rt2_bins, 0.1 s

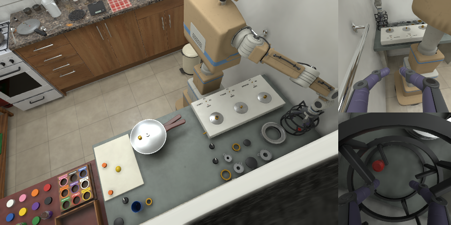R 323 -638 854, -1 0 -100, -37 93 1, 60, tips 0 -39 146, 0 38 147. L 265 250 1088, -10 -84 -53, -99 12 0, 18, tips 0 18 146, 0 -17 147. Base. Camera -576 -782 1970, 11 46 -88, 92 -39 -8

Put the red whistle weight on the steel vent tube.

0 128 129 123 128 129 120 133 128 128 128 128 128 128 128 128 128 128 128 128 218 128 128 128 128 128 128 128 128 128
